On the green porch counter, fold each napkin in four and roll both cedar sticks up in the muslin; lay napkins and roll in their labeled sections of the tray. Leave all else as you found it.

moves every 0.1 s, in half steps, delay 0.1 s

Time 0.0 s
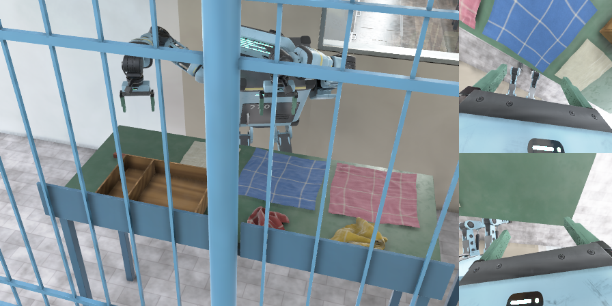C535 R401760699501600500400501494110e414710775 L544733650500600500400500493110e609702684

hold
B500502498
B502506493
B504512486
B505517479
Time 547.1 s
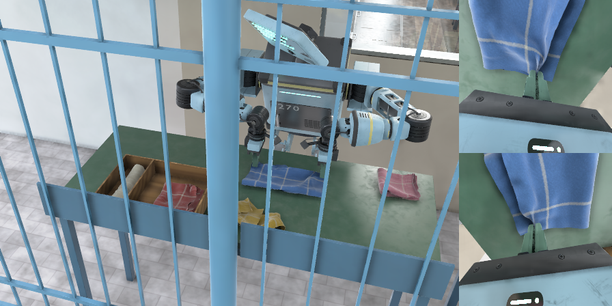C535 R525785637499600500473499404002e457725674 L589785620500600499526501597002e666727620

R502508512 L504506512
L503502504
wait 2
R500500502
R503500504 L502500500
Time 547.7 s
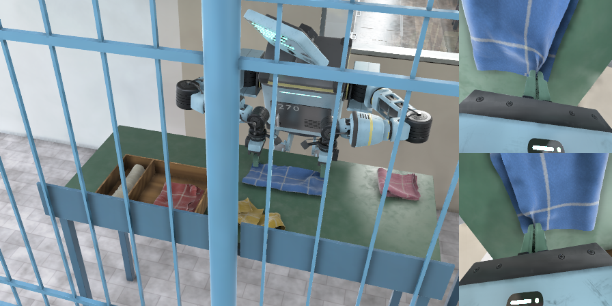C535 R525786639499600501473501404002e457727674 L590786622500600500526500597002e667729620

R503500506 L502500502
R501500506 L502500502
L502500502
R500500500
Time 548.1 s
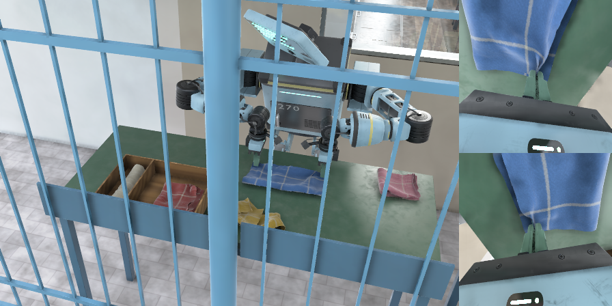C535 R526786641499600501473500404002e457727674 L590786622500600500526500597002e667729621

hold
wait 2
R501500504500500500511 L501500504500500500511
R504500510500500500520 L501500508500500500520
R504500512 L504500510
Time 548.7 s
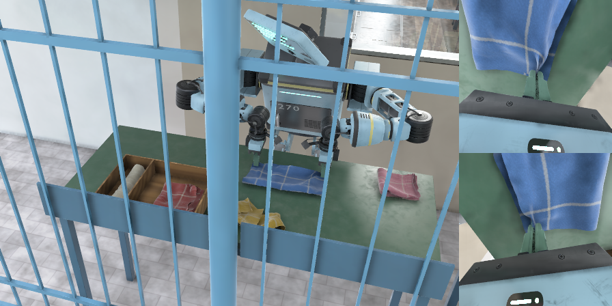C535 R526786641499600501473501404002e457727674 L590786622500600500526500597002e667729621

R504500510500500500515 L504500510500500500515
R502500510 L504500510
R502500510500500500509 L502500510500500500509
R504500510 L502500512
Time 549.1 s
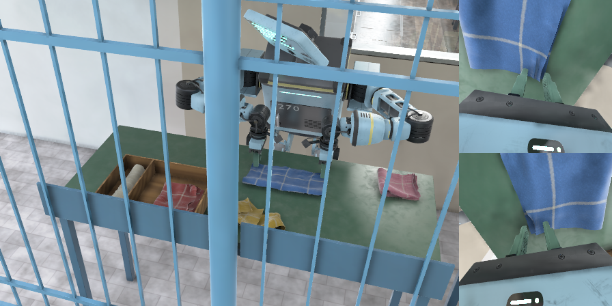C535 R526786643499600501473500404031e456727675 L591786625500600500526500597031e668729621

R504500510 L504500510
L503500506
hold
R500500500
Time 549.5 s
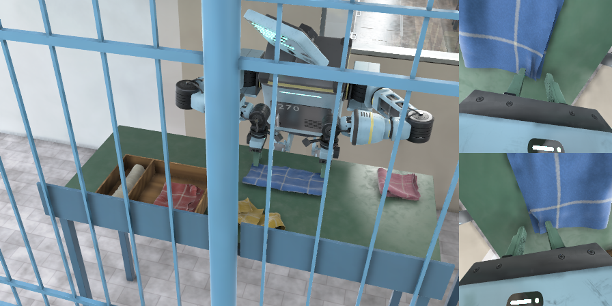C535 R527786645499600501473500404040e456727675 L592786626500600500526500597040e668729621

hold
hold
R500490500e502488500 L500490500
R500482500e498484502 L500482500
R500476500e500482502 L500476500
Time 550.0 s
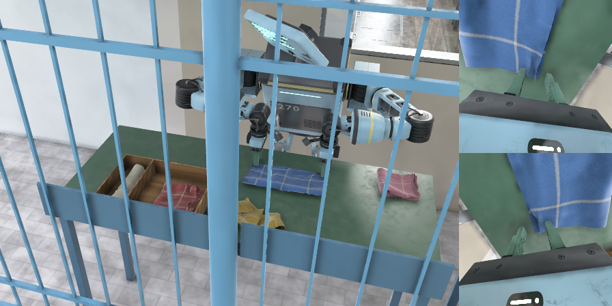C535 R527785645499600501473500404040e456726675 L591785626500600500526500597040e668728621

R500474500 L500474500
R500474500 L500476500
R500480500 L500480500
R500488500
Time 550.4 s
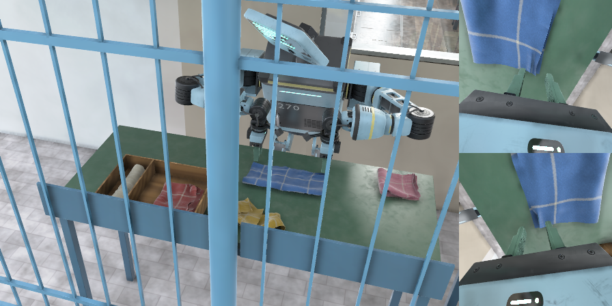C535 R527780645499600501473500404040e456722675 L592780627500600500526500597040e668725621

R500496500 L500496498
hold
L500500500
hold
B501496500
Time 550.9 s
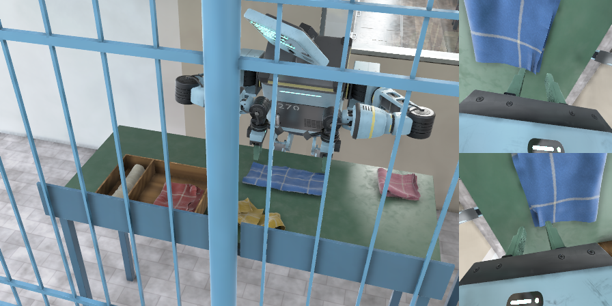C535 R527779645499600501473500404040e456722676 L591779626500600500526500597040e668725621

B502490500
B503483500
B503476500
B504471501
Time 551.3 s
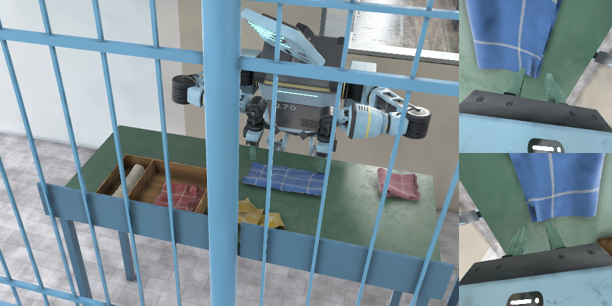C535 R522779645499600501473500404040e453722676 L587779627500600500526500597040e664725622

B505468501
B506467500
B506467500
B505469500
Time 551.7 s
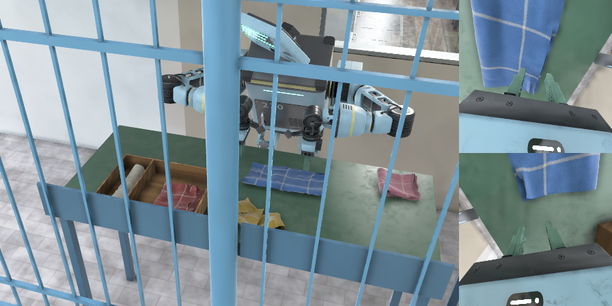C535 R508779647499600501473500404040e439722677 L572779629500600500526500597040e651725623

B504472500
B503477500
B503483501
B502490501
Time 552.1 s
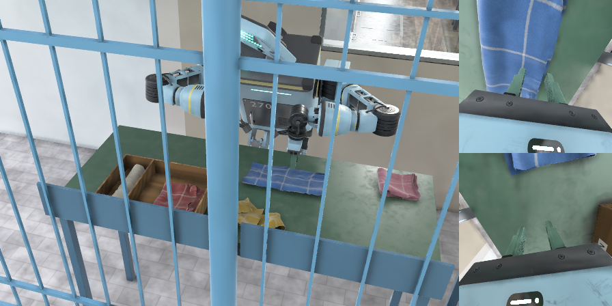C535 R496779648499600501473500404040e427722679 L561779630500600500526500597040e639725625

hold
hold
R503496491500490500500 L499498504500490500500 B500500500
R499492482500480500500 L493494507500482500500
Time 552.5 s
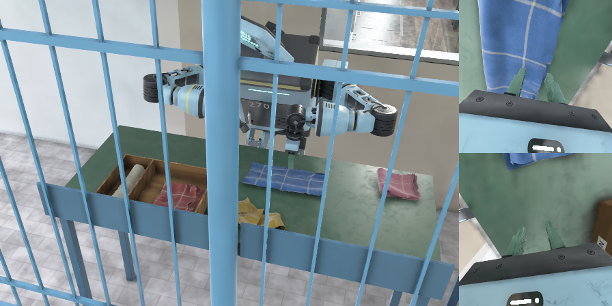C535 R495779648499600501474500403040e424722679 L560779630500600500525500597040e636725625

R499492478500478500500 L489492508498478500500
R501492478500476500500 L491494507498476502500
R504492477500474500500 L491494507498474502500
R504492475500474500500 L489494508500474502500
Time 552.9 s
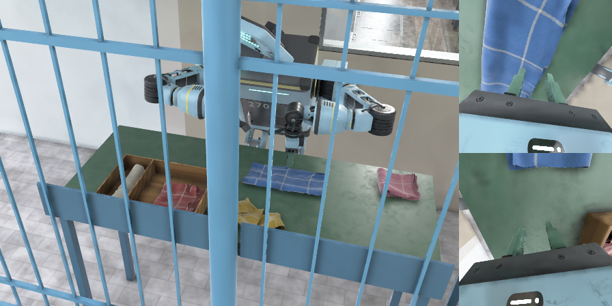C535 R495777643499600501492501400040e426722677 L558777632499600499508501600040e635724625

R504492473500472500500 L487494508500472500500
R506494473500472500503 L485496508498472500503
R508494472498470500500 L483496509498470502500
R510494472498468500500 L481496509498468502500
